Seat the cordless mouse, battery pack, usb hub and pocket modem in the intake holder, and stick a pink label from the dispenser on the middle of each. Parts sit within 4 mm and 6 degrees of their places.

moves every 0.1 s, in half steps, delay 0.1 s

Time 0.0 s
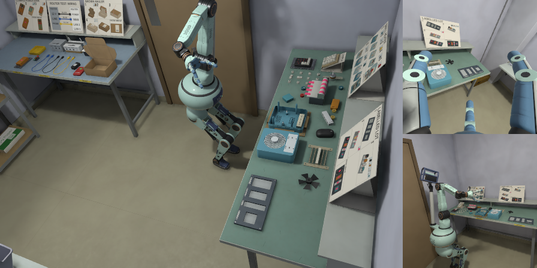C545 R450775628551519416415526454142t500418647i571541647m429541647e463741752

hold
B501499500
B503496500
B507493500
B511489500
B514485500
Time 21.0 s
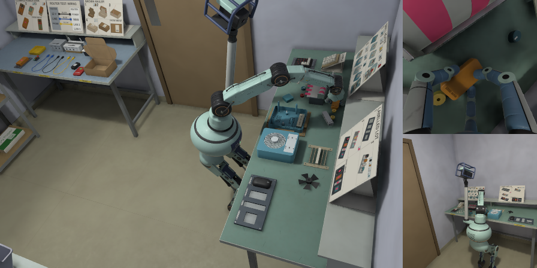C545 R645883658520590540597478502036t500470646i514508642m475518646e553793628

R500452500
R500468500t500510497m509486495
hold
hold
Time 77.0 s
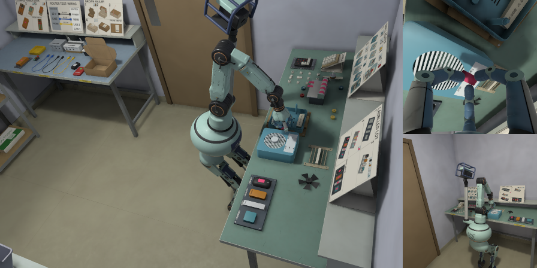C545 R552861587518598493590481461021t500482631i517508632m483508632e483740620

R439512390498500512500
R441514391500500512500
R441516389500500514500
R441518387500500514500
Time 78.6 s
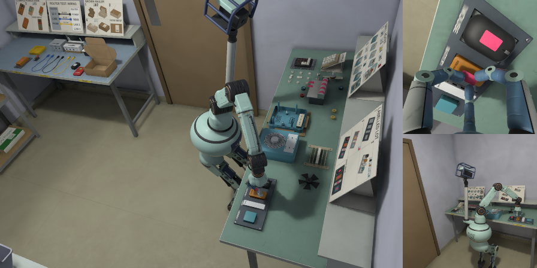C545 R504880503495600503592506462021t500482631i517508632m483508632e494764570

hold
R502500500
hold
R500502500
R500510500
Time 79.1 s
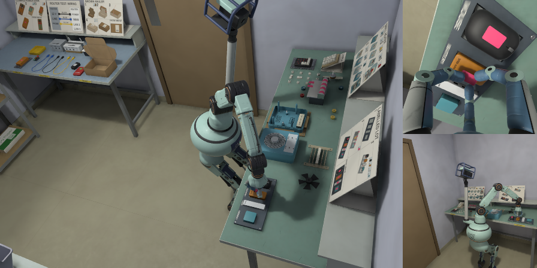C545 R503880502495600502592506462021t500482631i517508632m483508632e494765569

R502518500
R502522500
R500522500
R500516500
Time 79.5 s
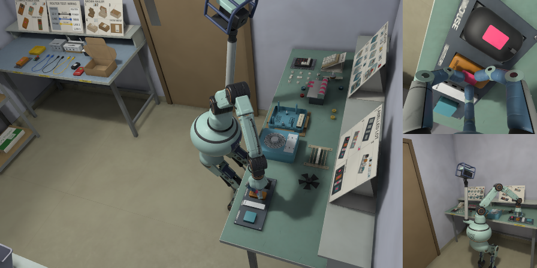C545 R504883502494600502592506462021t500482631i517508632m483508632e494766568

R500510500
R500506500t500499500i498501498m501501499
Rt500496501i502503499m498502500
Rt500494501i504504500m496504501
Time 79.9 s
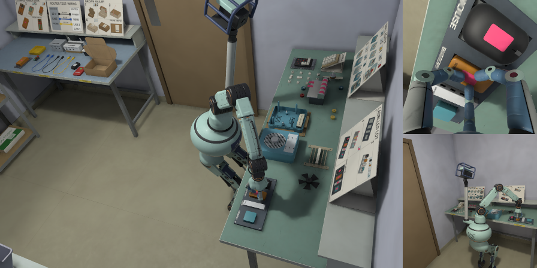C545 R504886502494600502592506462022t500481631i517508632m483509632e495768567

Ri505504501m496503501
Ri503502501
hold
hold
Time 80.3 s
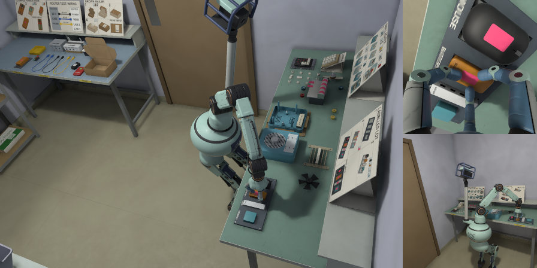C545 R504886502494600502592506462033t500475632i521512632m479512633e495768567

R502494498
R504488498498500494500
R516484494493500478500
R528484491485500462500
R534486487479500451500
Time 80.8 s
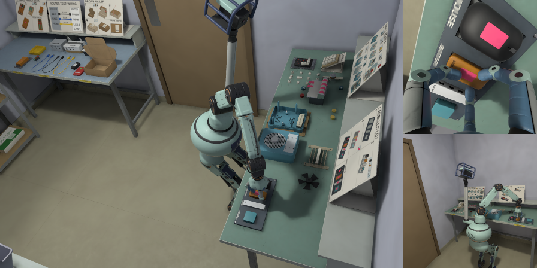C545 R507883501505600498592494462033t500475632i521512632m479512633e492765569

R534486485477500449500
R526494487483500462500
R518504490489500474500
R508512496494500486500
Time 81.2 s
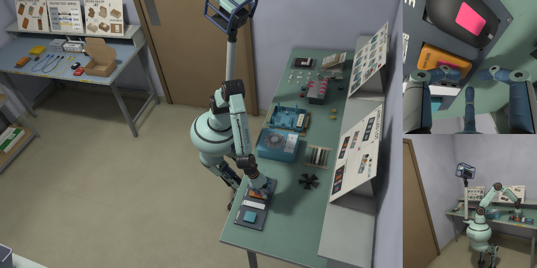C545 R514881498535592485585462465033t500475632i521512632m479512633e488763569

R502514498
hold
Rt500499501
hold
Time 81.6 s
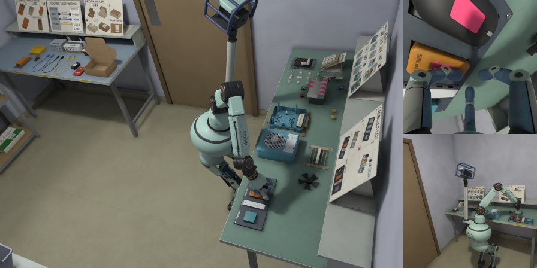C545 R514883497538591483584458465032t500477631i521512632m479512633e488763569

Rt500498502
hold
R502498500
R504488504t500497502
R512480520500500500500
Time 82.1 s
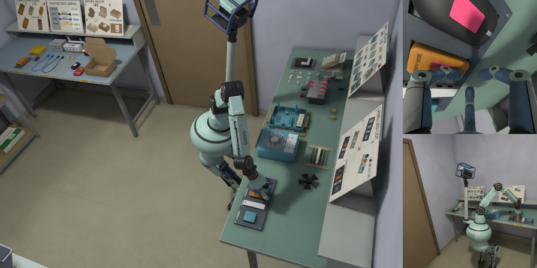C545 R514882497538591484584458465033t500475633i521512632m479512633e488763569

R523472545500500504500t500500499
R534466569500502506500t500501499
R542462583502502508500
R550462595502500512500
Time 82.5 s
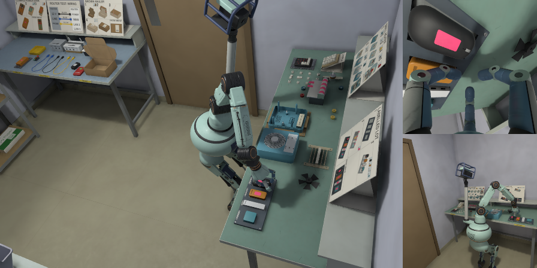C545 R521875511534592483585462464033t500475633i521512632m479512633e491754582

R554464603502500512500
R553466605500502510500
R551470605502502510500
R552474603502500508500
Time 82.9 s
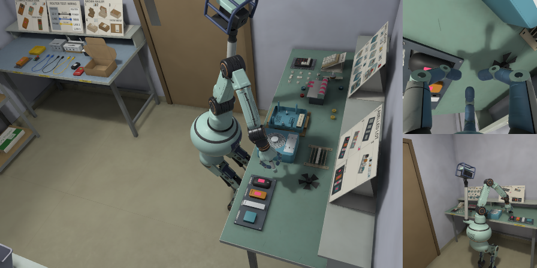C545 R531868531527595482587468463033t500475633i521512632m479512633e492748597

R552478601502500506500
R552480603504500504500
R552480603
R552482603504500500500
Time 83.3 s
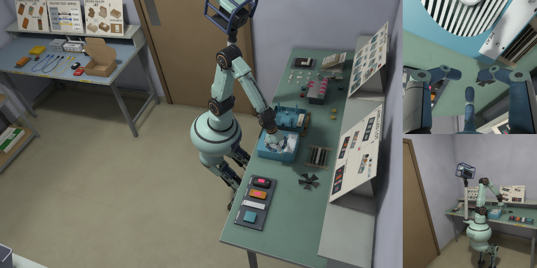C545 R542863553523596483589472463033t500475633i521512632m479512633e489743611

R553484605506500500500
R555486607508498498500
R557488607508498496500
R555490607508498496500
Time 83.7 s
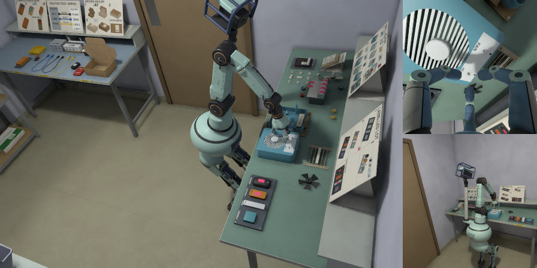C545 R555860579524596486588472462033t500475633i521512632m479512633e484740619

R555492609508498496500
R555492611510500496500
R557494611510500498500
R557498613512498500500
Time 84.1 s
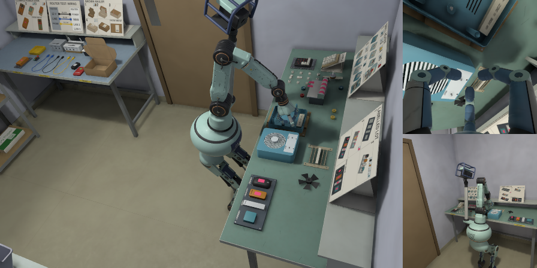C545 R567858604526596491588473461033t500475633i521512632m479512633e485741620

R559498611512498500500
R559500613510498504500
R559502613508498506500
R559504615508500508500
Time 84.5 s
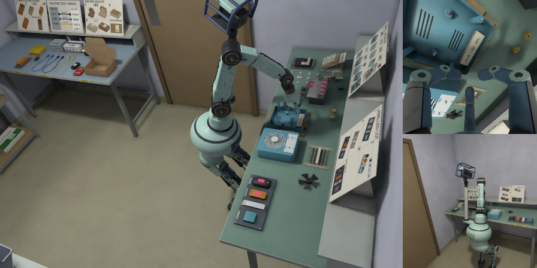C545 R578857625524597496589477461033t500475633i521512632m479512633e493742620

R559506613508500512500
R559508611508500514500
R561510612506500516500
R559512611506500516500
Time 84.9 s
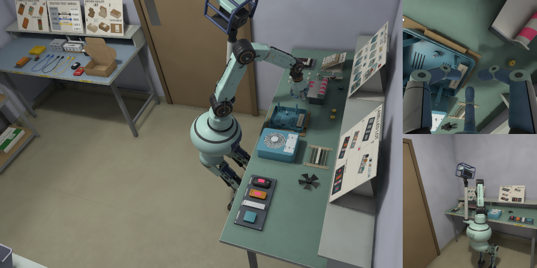C545 R590858650514599500590487459033t500475633i521512632m479512633e508748627

R557514611504500516500
R557518611504500516500
R557522607504500514500
R554524601502498512500
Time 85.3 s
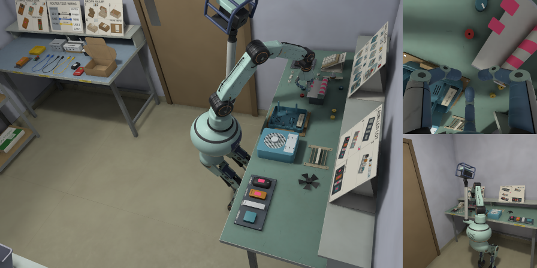C545 R603862677500600502591500459033t500475633i521512632m479512633e530764643

R548524593502498510500
R538522575502500508500
R529518555
R515510530502500502500
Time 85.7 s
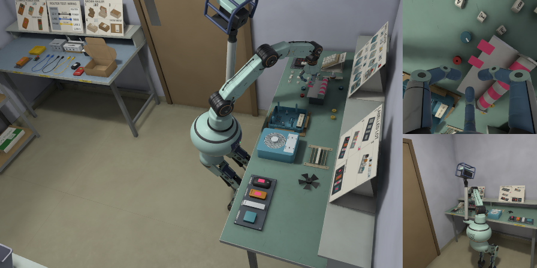C545 R611867694494600502591507459033t500475633i521512632m479512633e541780654

hold
hold
hold
R502514500
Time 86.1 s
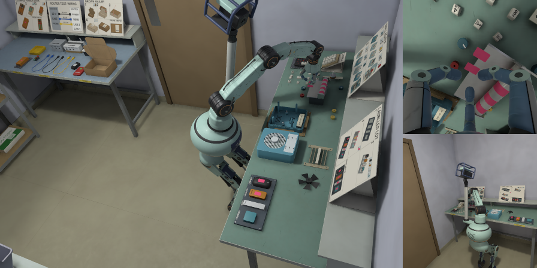C545 R612867695493600503591507459033t500475633i521512632m479512633e542781655

R504530500
R504538498
R502538498
R500532500
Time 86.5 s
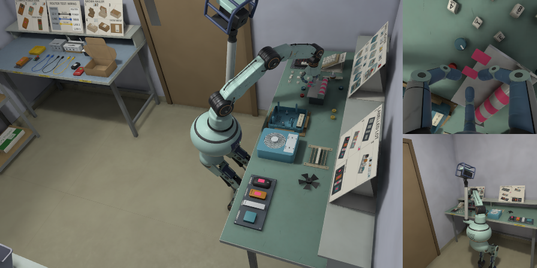C545 R613874695493600503591507459033t500475633i521512632m479512633e543783655

R500522500t500505500i496498500m504498500
R500514500
R500508500i496497500m504498500
Rt500499500i499499500m501500500
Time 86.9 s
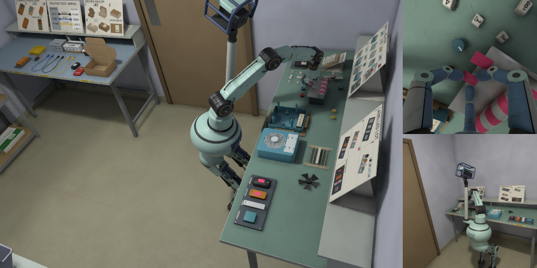C545 R613878695494600503591507459024t500480633i517510632m483510632e544785656

Rt500501498i497498498m503498498
Rt500502498i497498498m503498498
Rt500502499
Ri497499499
R500502500
hold
R500504500
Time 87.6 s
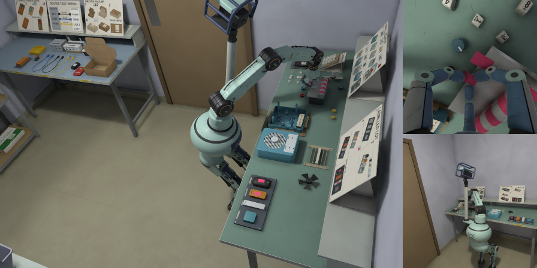C545 R613878695493600503591507459022t500481631i517508631m483508631e544785656

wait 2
R498500502
R498494502
R500484500
R500474500
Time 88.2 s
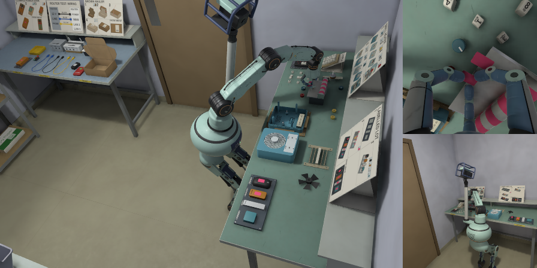C545 R613877695493600503591507459022t500481631i517508632m483508631e544784656

R500470500
R502470500
R500480500
R500494500
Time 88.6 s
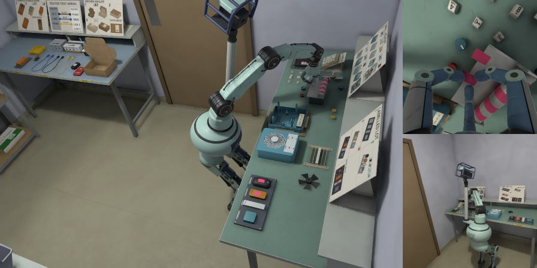C545 R613871695494600503591507459022t500481631i517508632m483508631e543782655

hold
hold
R488492480500500498500
R475484455500500496500
R462474431502500494500
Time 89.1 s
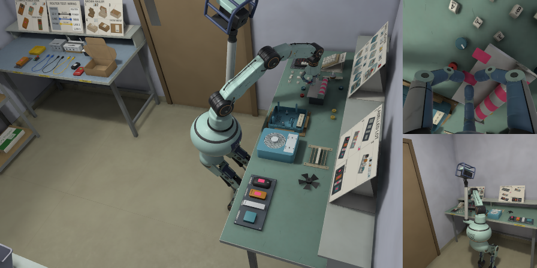C545 R612871693494600503591507459022t500481631i517508632m483508631e542781654

R452472417502500492500
R444472407502500490500
R440474397500500490500
R439478394500500488500
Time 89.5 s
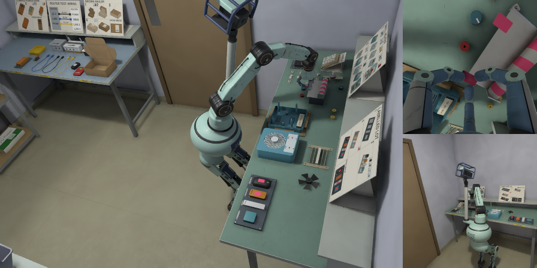C545 R602865676501600505591501460022t500481631i517508632m483508631e530764642

R437482392498500488500
R437486390496500488500
R437490392496500490500
R439492392496500490500
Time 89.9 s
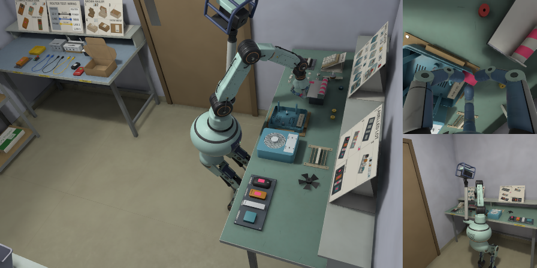C545 R588861650512599504591491460022t500481631i517508632m483508631e509748626

R437494390494500492500
R437496390492500494500
R439498392492500494500
R439500392492500496500
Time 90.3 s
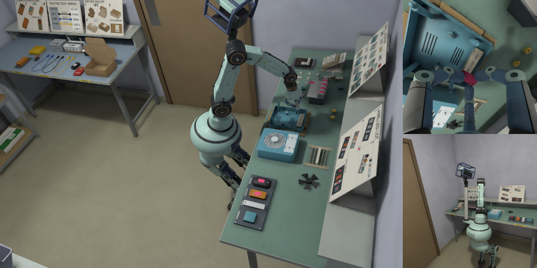C545 R576860629518598501590484460022t500481631i517508632m483508631e497743621

R439502390490502500500
R441502391490502502500
R441504391490500504500
R439506390492500506500
